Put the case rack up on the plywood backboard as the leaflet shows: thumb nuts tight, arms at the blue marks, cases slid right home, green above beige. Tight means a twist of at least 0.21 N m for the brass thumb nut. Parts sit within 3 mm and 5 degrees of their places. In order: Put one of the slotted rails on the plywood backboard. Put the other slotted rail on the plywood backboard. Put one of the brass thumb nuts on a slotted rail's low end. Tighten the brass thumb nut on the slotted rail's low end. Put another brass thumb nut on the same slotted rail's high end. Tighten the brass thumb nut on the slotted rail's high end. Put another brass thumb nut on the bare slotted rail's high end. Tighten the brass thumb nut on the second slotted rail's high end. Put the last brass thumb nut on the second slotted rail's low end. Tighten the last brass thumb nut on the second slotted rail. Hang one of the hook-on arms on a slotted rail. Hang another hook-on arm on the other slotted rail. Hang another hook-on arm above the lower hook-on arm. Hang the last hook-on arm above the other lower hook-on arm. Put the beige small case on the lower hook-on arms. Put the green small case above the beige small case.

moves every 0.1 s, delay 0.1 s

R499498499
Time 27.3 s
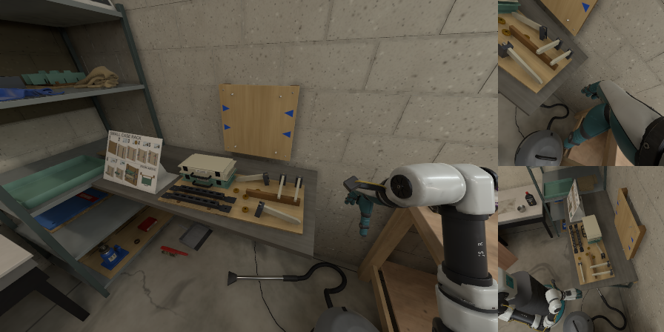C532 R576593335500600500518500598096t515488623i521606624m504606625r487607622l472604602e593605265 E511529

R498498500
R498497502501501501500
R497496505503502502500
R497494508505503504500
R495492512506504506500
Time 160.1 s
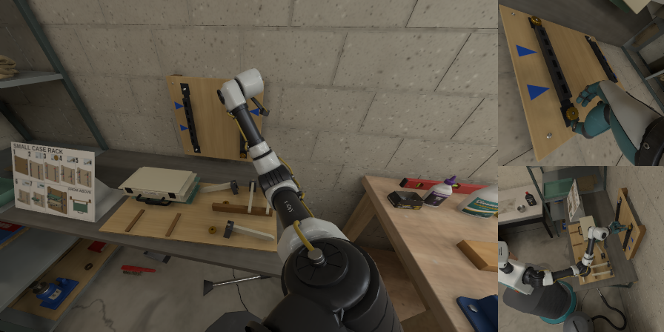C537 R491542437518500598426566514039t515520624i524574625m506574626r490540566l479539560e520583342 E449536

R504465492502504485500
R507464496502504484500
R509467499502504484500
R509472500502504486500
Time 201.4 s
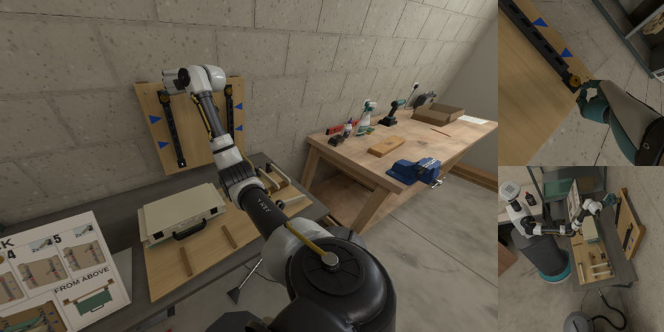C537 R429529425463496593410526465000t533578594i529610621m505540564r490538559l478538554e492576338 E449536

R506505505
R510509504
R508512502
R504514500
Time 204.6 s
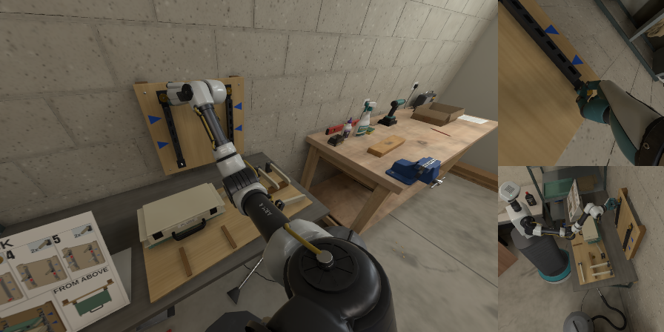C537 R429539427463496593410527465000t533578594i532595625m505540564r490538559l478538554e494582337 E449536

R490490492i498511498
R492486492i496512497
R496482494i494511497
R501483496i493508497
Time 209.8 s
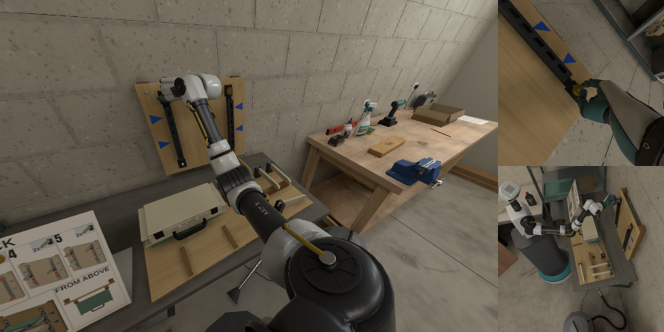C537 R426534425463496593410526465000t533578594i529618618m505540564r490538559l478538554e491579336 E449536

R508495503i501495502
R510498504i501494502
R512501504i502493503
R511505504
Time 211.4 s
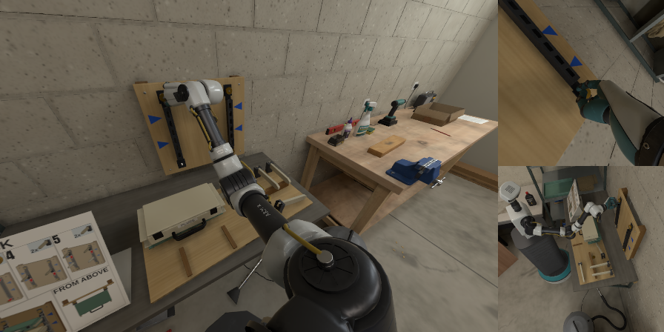C537 R426539426463497593410527465000t533578594i537603623m505540564r490538559l478538554e492582335 E449536

R499484496i494506498
R504485498i493503500
R507488501i494500501
R509491503i495499501
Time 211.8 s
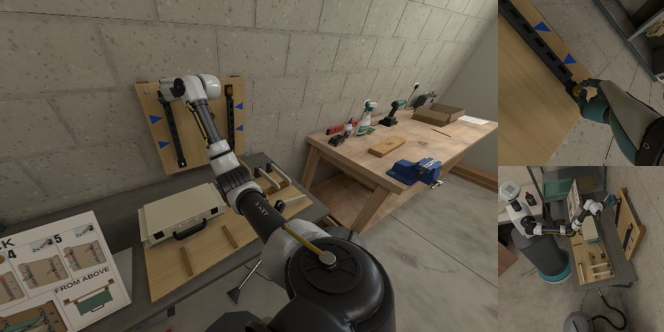C537 R426534425463496593410527465000t533578594i534616618m505540564r490538559l478538554e491579336 E449536

R509495504i494495502
R507497503i495493503
hold
Ri499493503
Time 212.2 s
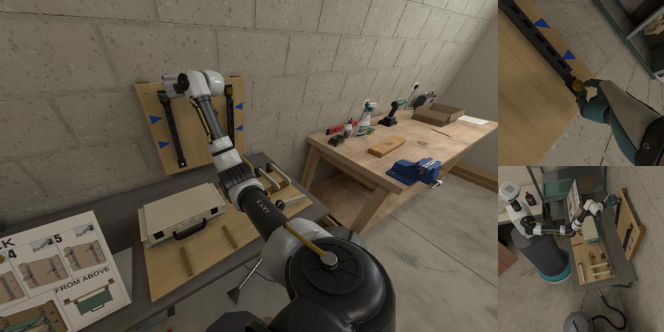C537 R428532426463496593410526465000t533578594i526619617m505540564r490538559l478538554e492577337 E449536

Ri500493503
Ri501492503
R502501499i502492503
R506502501i503493502
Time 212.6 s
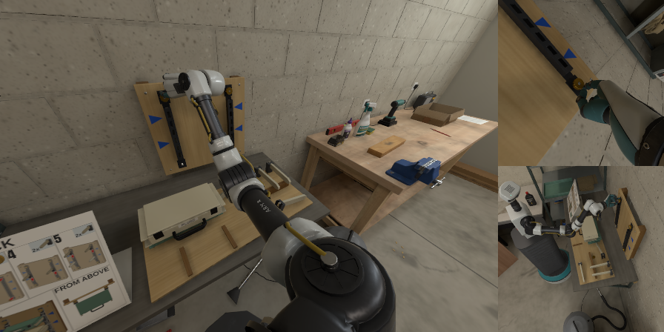C537 R428532427463496593410526465000t533578594i523611621m505540564r490538559l478538554e492577337 E449536

R508503503i504494502
R509506504
R508510503i506495502
R505513502
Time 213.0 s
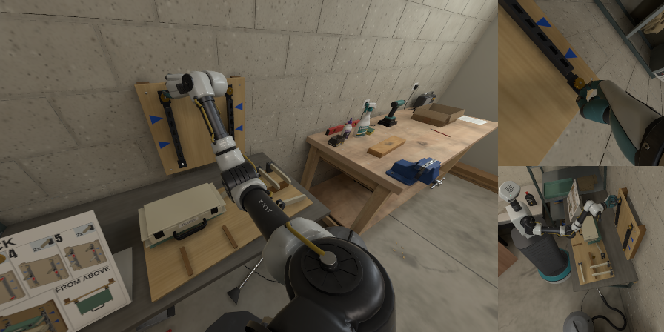C537 R430532428463496593410525465000t533578594i522608622m505540564r490538559l478538554e495578339 E449536

R500515500i509498501
R496516499i510500500
R495516499i512500500
Ri514502499
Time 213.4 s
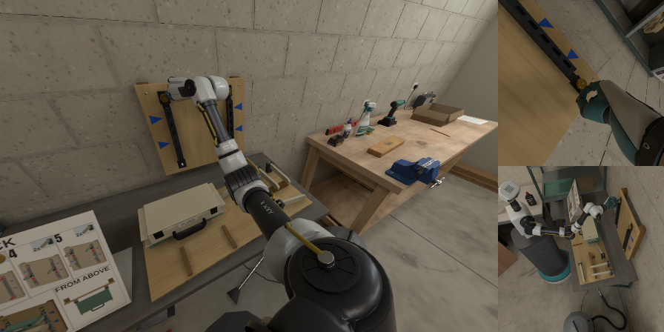C537 R431534428463494593409523465000t533578594i519602624m505540564r490538559l478538554e496580339 E449536

Ri516506498
Ri516506498
Ri518509497
Ri518508497
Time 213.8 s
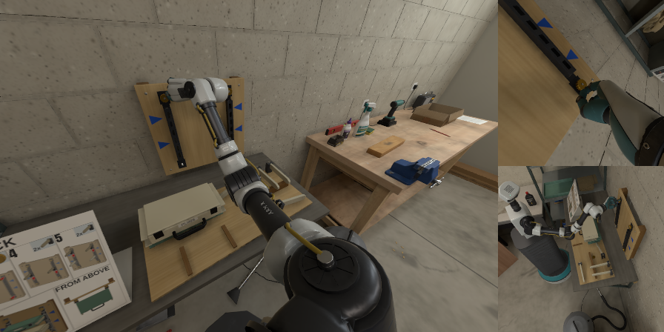C537 R430535428463494593409522465000t533578594i520599624m505540564r490538559l478538554e496581339 E449536

R498510501i520511496
R498503502i520511496
R501496501i521512494
R505492498i521513493
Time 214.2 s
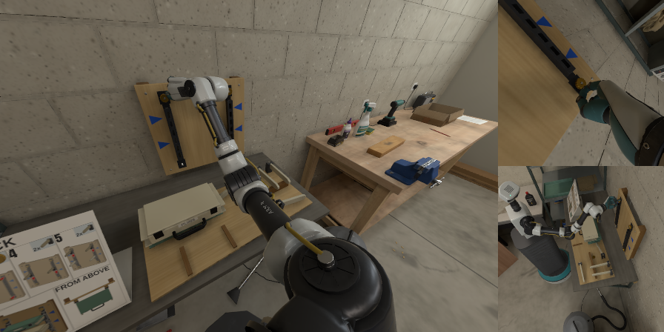C537 R431533428463494593409522465000t533578594i525602624m505540564r490538559l478538554e495580339 E449536

R509492492i519512492
R512494482
R511495478i505509495
R507496484i492501501
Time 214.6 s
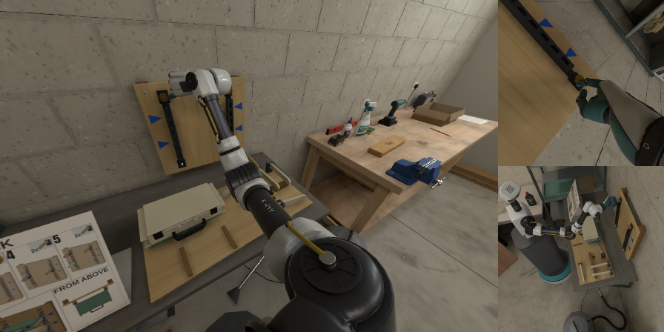C537 R434531425463496593410525465000t533578594i545614617m505540564r490538559l478538554e497579338 E449536

Ri484495505
Ri485494505
Ri492495503
Ri496497501
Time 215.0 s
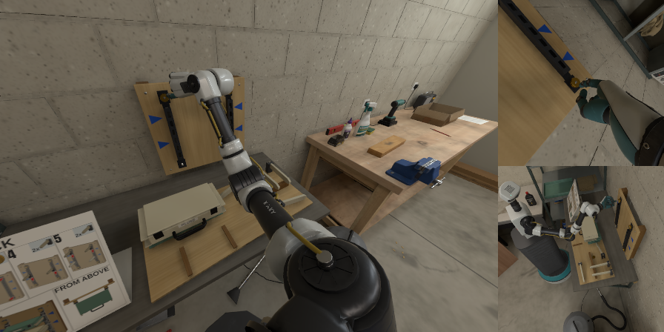C537 R436530422463496593410526465000t533578594i532613620m505540564r490538559l478538554e499581339 E449536

hold
R501497497
hold
R501498498
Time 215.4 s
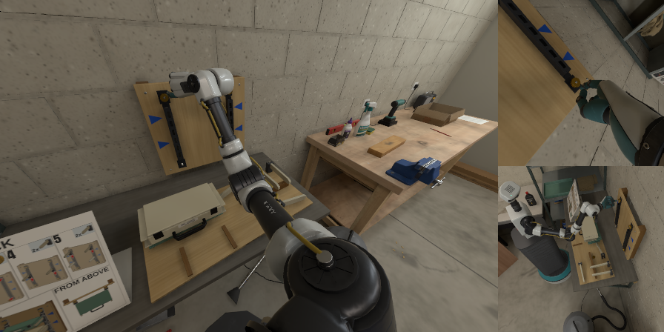C537 R436530422463496593410526465000t533578594i529609621m505540564r490538559l478538554e499581339 E449536

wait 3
Rt500499501
Rt499489513i499500501m500499509
Rt495464527i497498502m500504532r500500502l500500501
Rt490437530i496496503m500531555l500500502
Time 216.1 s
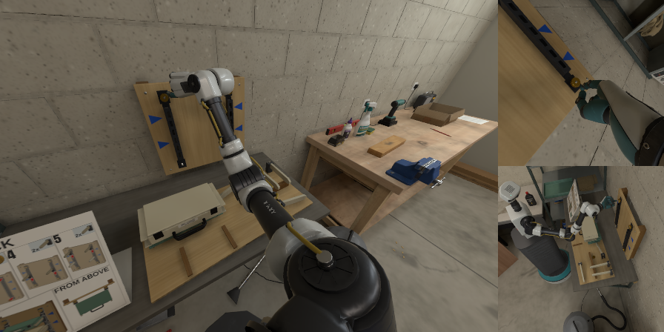C537 R436530422463496593410526465000t533572602i528610622m505539569r490538559l478538554e499581339 E449536

Rt486424516i496496502m501564550r500501504l501501503
Rt486443503m501561528r500501504l501500502
Rt491468496m501537506l501500502
Rm500514499
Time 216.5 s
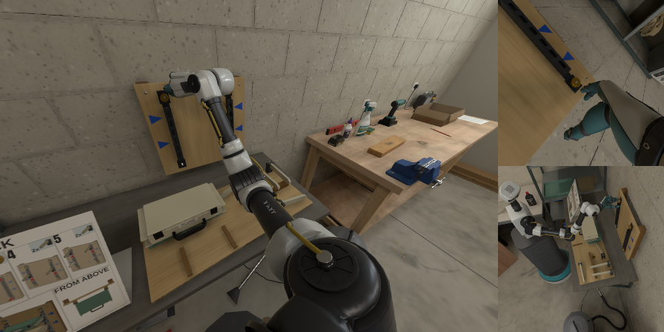C537 R436530422463496593410526465092t517495625i524606624m506599626r490539563l479538557e499581339 E449536

Rr500501501
Rt500501500i500499500m500500499r500501502l500501502
R495501493500498499500t500511501i500484501m500488500
R486507486500496497500t500514501l500501501
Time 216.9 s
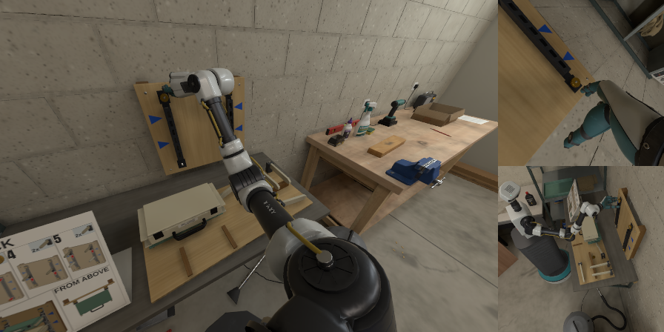C537 R436530422463496593410526465096t515490624i523604624m506605625r490540565l479538559e499581339 E449536

R476515482500494495500t500514500i500486500m500488500
R469523482500492494500t499512500i500488500m500488500
R468524486500493495500t499514500i500487500m500488500
R473521491501495496500t500514500i500488500m500488500
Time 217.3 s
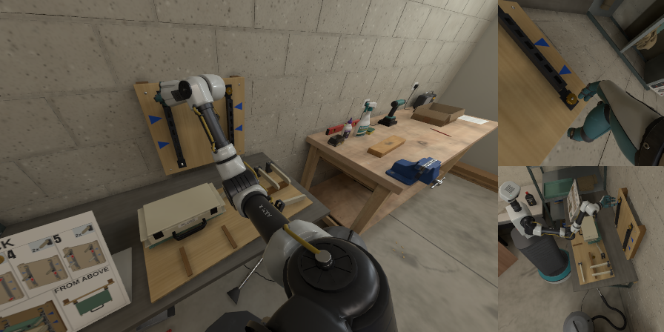C537 R426538416454499589416532457064t515507624i523584625m506588625r490540566l479539560e495583336 E449536

R482512495501497498500t500506500i500495500m500489500
R493505497t500503500i500497500m500495500
Rt500502500m500495500
R501498498i500498500m500499500
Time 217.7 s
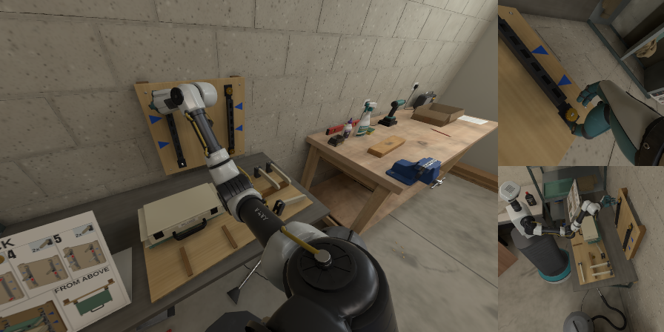C537 R420543414451500587418535454044t515517624i523576625m506577625r490540566l479539560e491585334 E449536

Rt501512498i500493499m500493498r500501498l500500498
R499498500t500504500i500498500m500497500r500501500l500500499
R496498506t500499500i500501500m501500500l500500501
R494498511r500500501l500500501
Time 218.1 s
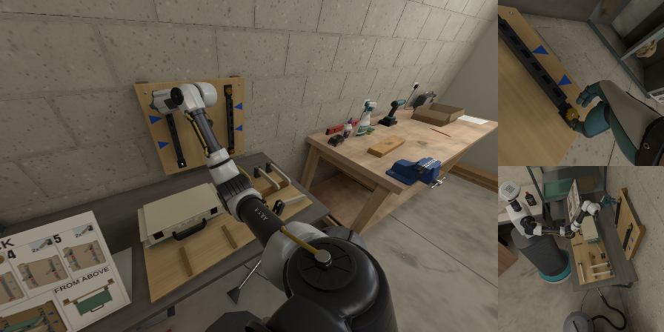C537 R419543415451499587418535454033t515524624i523571625m506572625r490541565l479539559e491585334 E449536

R493498512
R494498510t500504500i500496500m500496500
R496497506
R498498502m500496500
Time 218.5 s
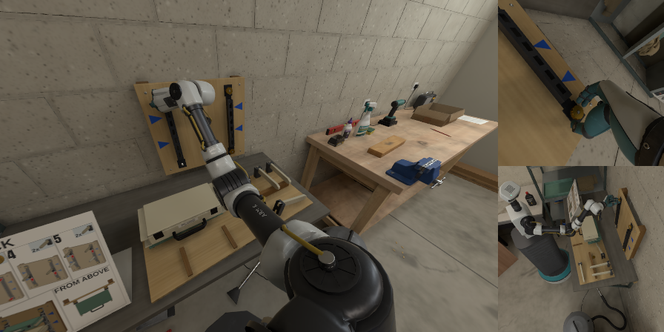C537 R417543420451500587418534454035t515522624i523572625m507572625r490541566l478539560e489581334 E449536

Rt500504500i500496500m500496500
Ri500496500m500496500
Rt500503500i500496500m500495500
Rt500499500i500501500m500499500
Rt501516496i499494498m499493497r500500499l501500499
